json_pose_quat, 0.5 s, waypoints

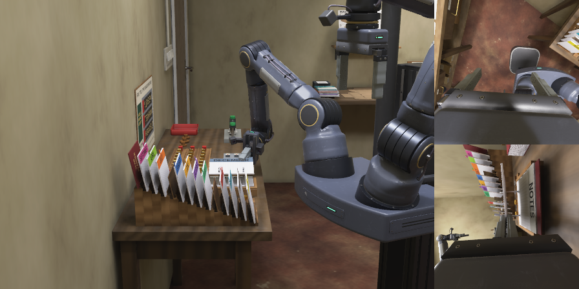R 246 -386 95, 67 72 -20, -8 -19 -98, 3. L 302 326 444, 0 0 -100, 0 -100 0, 110. Base. Camera 981 1258 619, -35 -90 -25, -93 37 -1
{"right": {"position": [0.246, -0.386, 0.095], "rotation": [0.581, -0.729, 0.258, -0.253], "gripper": 0.003}, "left": {"position": [0.302, 0.326, 0.444], "rotation": [0.000, 1.000, 0.000, -0.001], "gripper": 0.110}, "base": [0.000, 0.000, 0.000]}

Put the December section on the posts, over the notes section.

{"right": {"position": [0.247, -0.386, 0.056], "rotation": [0.582, -0.728, 0.258, -0.254], "gripper": 0.018}}
